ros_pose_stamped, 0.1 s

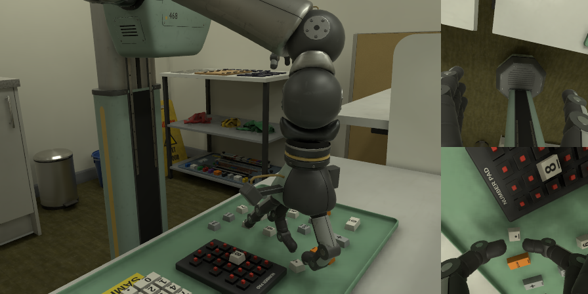R 640 -419 25, -4 2 -100, -86 51 4, 19, tips 0 -19 129, 23 102 129, 0 17 131, -23 102 129. L 399 96 276, 0 0 -100, 0 -100 0, 126, tips 0 76 145, 23 -74 147, 0 -74 147, -23 -74 147. Base. Camera 799 -882 327, -51 81 -27, 85 53 -2
right_pose: {position: {x: 0.6404, y: -0.4190, z: 0.0249}, orientation: {x: 0.495, y: -0.869, z: -0.019, w: 0.010}}
right_gripper: {position: 0.0185}
right_thumb: {thumb_x: 0.0000, thumb_y: -0.0191, thumb_z: 0.1294}
right_index: {index_x: 0.0230, index_y: 0.1021, index_z: 0.1295}
right_middle: {middle_x: 0.0000, middle_y: 0.0172, middle_z: 0.1308}
right_ring: {ring_x: -0.0230, ring_y: 0.1021, ring_z: 0.1294}
left_pose: {position: {x: 0.3994, y: 0.0958, z: 0.2761}, orientation: {x: -1.000, y: 0.000, z: 0.001, w: 0.001}}
left_gripper: {position: 0.1261}
left_thumb: {thumb_x: 0.0000, thumb_y: 0.0757, thumb_z: 0.1449}
left_index: {index_x: 0.0230, index_y: -0.0741, index_z: 0.1465}
left_middle: {middle_x: 0.0000, middle_y: -0.0741, middle_z: 0.1465}
left_ring: {ring_x: -0.0230, ring_y: -0.0741, ring_z: 0.1465}
base: {forward: 0.0000, left: 0.0000, turn_left: 0.000}

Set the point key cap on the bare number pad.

right_pose: {position: {x: 0.6409, y: -0.4197, z: 0.0169}, orientation: {x: 0.494, y: -0.869, z: -0.018, w: 0.009}}
right_gripper: {position: 0.0183}
right_thumb: {thumb_x: 0.0000, thumb_y: -0.0195, thumb_z: 0.1294}
right_index: {index_x: 0.0230, index_y: 0.1022, index_z: 0.1294}
right_middle: {middle_x: 0.0000, middle_y: 0.0168, middle_z: 0.1307}
right_ring: {ring_x: -0.0230, ring_y: 0.1022, ring_z: 0.1294}
left_pose: {position: {x: 0.3995, y: 0.0959, z: 0.2760}, orientation: {x: -1.000, y: 0.000, z: 0.000, w: 0.001}}
base: {forward: 0.0000, left: 0.0001, turn_left: 0.000}
